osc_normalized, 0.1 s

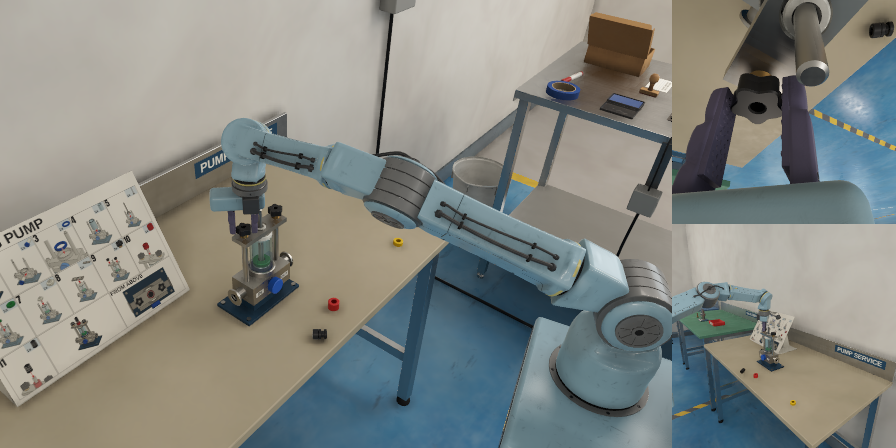R 761 7 1012, -1 1 -100, -83 -56 0, 31. Base. Camera 219 840 1752, 32 -74 -59, -90 -43 5

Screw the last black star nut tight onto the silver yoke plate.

[-0.004, 0.017, 0.000, -0.003, 0.001, -0.287, 0.29, 0.000, 0.000, 0.000]
